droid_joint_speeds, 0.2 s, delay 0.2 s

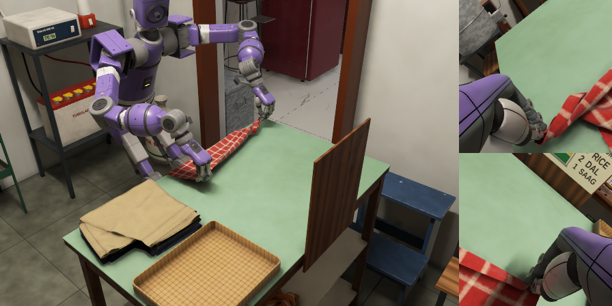R joints 96 46 -57 75 60 -64 16, 664 -290 853, -5 -1 -100, 99 14 -5, 0, tips 11 46 123, 21 49 125, 4 60 124, -12 49 122. L joints 124 53 -103 108 58 -62 65, 565 195 853, -8 0 -100, -100 0 8, 0, tips 14 -45 124, 22 -51 126, 6 -51 127, -12 -47 122. Torso joints 351. Base. Camera 1591 -1178 1766, -56 63 -54, 75 66 -2

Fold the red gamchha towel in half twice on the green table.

[-0.01, 0.04, 0.01, 0.07, 0.00, -0.01, 0.03, 1.00, 0.000, 0.000, 0.000, 0.000, 0.000, 0.000, 0.000, 0.000, 0.000, 0.000, 0.000, 0.000, 0.01, 0.02, 0.00, 0.05, -0.02, -0.02, 0.02, 1.00, 0.000, 0.000, 0.000, 0.000, 0.000, 0.000, 0.000, 0.000, 0.000, 0.000, 0.000, 0.000, 0.000, 0.159, 0.000, 0.00]
